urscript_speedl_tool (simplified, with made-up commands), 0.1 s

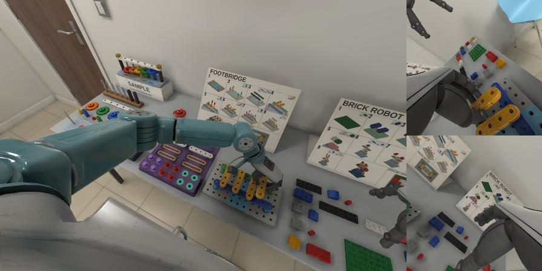R 413 416 104, 0 100 0, 43 0 90, 96, tips 15 -12 123, 21 106 124, 4 106 125. L 207 554 240, 3 100 -1, -92 3 39, 20, tips 15 -29 124, 24 -64 125, 6 -65 125. Base. Camera 670, 0 77 64, 100 0 0

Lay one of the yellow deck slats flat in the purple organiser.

right: speedl(in_tool([0.000, 0.000, 0.000, 0.00, 0.00, 0.00]), a=5)
right: rq_move(0)
right: set_thumb([0.000, 0.000, 0.000])
right: set_index([0.000, 0.000, 0.000])
right: set_middle([0.000, 0.000, 0.000])
left: speedl(in_tool([-0.039, 0.250, -0.018, 0.00, -0.04, -0.69]), a=5)
left: rq_move(242)
left: set_thumb([0.000, 0.000, 0.000])
left: set_index([0.000, 0.000, 0.000])
left: set_middle([0.000, 0.000, 0.000])
set_base([0.000, 0.000, 0.00])
